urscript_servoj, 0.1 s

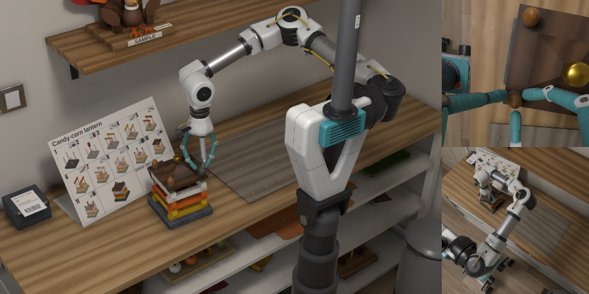R joints 104 1 -112 89 -76 69 -76, 411 155 186, 0 0 -100, 93 -37 0, 24, tips 0 -18 198, 16 8 199, -17 10 199. Torso joints 431. Base. Camera -1100 1053 1482, 69 -45 -57, -54 -84 0
servoj([1.8078, 0.0244, -1.9512, 1.5610, -1.3246, 1.2093, -1.3181])
rq_move(220)
set_thumb([0.000, -0.018, 0.198])
set_index([0.016, 0.008, 0.199])
set_middle([-0.017, 0.010, 0.199])
set_torso([0.431])
set_base([0.000, 0.000, 0.0000])

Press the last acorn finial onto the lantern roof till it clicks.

rq_move(213)
set_thumb([0.000, -0.021, 0.199])
set_index([0.017, 0.009, 0.199])
set_middle([-0.018, 0.011, 0.200])
